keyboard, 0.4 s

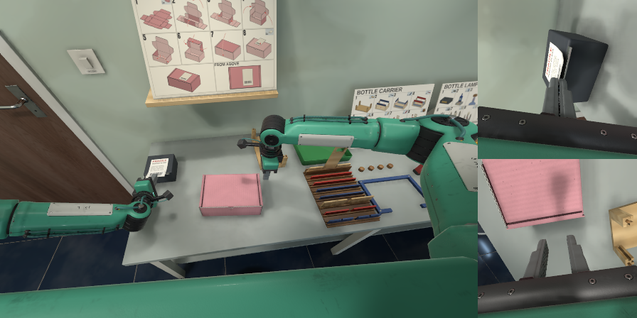R 100 563 400, 0 100 0, -3 0 100, 28. L -347 628 423, -12 34 93, 4 94 -33, 0. Base. Head -4 50. Camera 1441, 0 77 64, 100 0 0

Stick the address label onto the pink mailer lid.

L> d3 r52 s12 x1
